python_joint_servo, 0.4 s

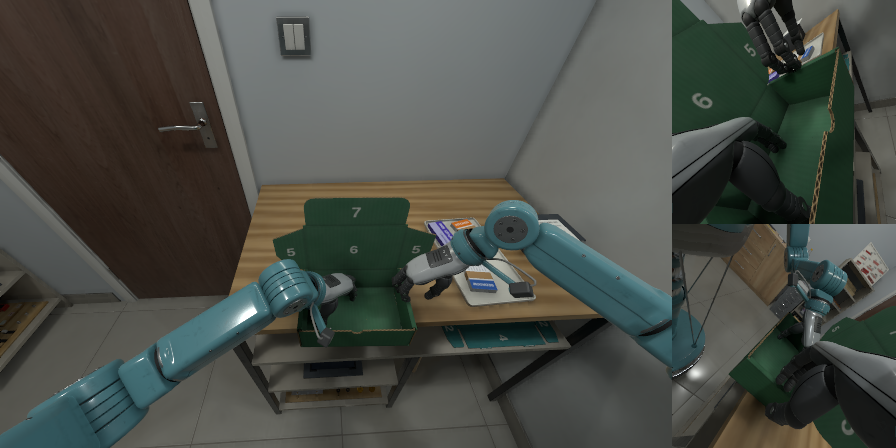R joints 49 49 -43 109 83 -75 -44, 449 -183 90, 7 -3 -100, 6 100 -3, 29, tips 15 25 124, 21 69 126, 4 69 125. L joints 44 17 -59 103 26 -71 21, 464 -18 16, 1 -1 -100, -73 68 -2, 88, tips 15 6 124, 21 -95 126, 4 -99 125. Torso joints 268. Base. Head -2 42. Camera 165 -3 549, 74 -3 -67, -4 -100 0
right.servo_j([0.853, 0.851, -0.753, 1.908, 1.454, -1.302, -0.772])
right.gripper.move(0.029)
right.move_thumb(0.015, 0.025, 0.124)
right.move_index(0.021, 0.069, 0.126)
right.move_middle(0.004, 0.069, 0.125)
left.servo_j([0.771, 0.290, -1.022, 1.803, 0.460, -1.232, 0.365])
left.gripper.move(0.088)
left.move_thumb(0.015, 0.006, 0.124)
left.move_index(0.021, -0.095, 0.126)
left.move_middle(0.004, -0.099, 0.125)
torso.move(0.268)
base.move(0.000, 0.000, 0.000)
head.move(-0.039, 0.737)

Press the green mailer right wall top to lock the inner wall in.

right.servo_j([0.877, 0.849, -0.752, 1.916, 1.456, -1.330, -0.751])
right.move_thumb(0.015, 0.026, 0.124)
right.move_index(0.021, 0.068, 0.126)
right.move_middle(0.005, 0.069, 0.125)
left.servo_j([0.761, 0.291, -1.029, 1.782, 0.458, -1.217, 0.358])
left.gripper.move(0.073)
left.move_thumb(0.015, -0.004, 0.126)
left.move_index(0.021, -0.093, 0.126)
left.move_middle(0.004, -0.098, 0.126)
